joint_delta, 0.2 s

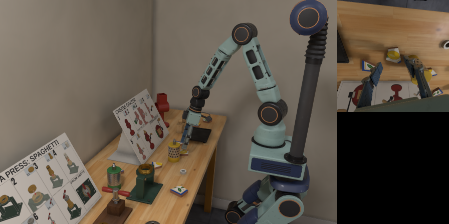R joints 15 22 2 131 24 16 124, 439 -59 67, 23 8 -97, -34 94 -1, 69. Torso joints 321. Base. Camera 70 1398 782, 28 -90 -34, -95 -31 3

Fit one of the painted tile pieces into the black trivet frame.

R513520515501511479486500
